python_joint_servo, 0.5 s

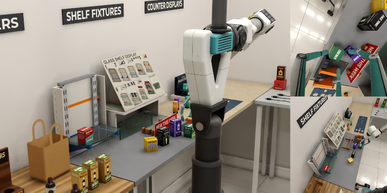R joints 2 98 -49 120 56 -35 44, 378 -519 101, 24 1 -97, 97 3 24, 80, tips 0 -46 200, 40 23 199, -40 23 199. Torso joints 493. Base. Camera -739 1393 837, 57 -77 -27, -80 -59 -1
arm.servo_j([0.028, 1.706, -0.854, 2.098, 0.971, -0.606, 0.767])
arm.gripper.move(0.080)
arm.move_thumb(0.000, -0.046, 0.200)
arm.move_index(0.040, 0.023, 0.199)
arm.move_middle(-0.040, 0.023, 0.199)
torso.move(0.493)
base.move(0.000, 0.000, 0.000)

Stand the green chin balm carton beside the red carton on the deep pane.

arm.servo_j([0.018, 1.664, -0.864, 2.060, 0.941, -0.603, 0.772])
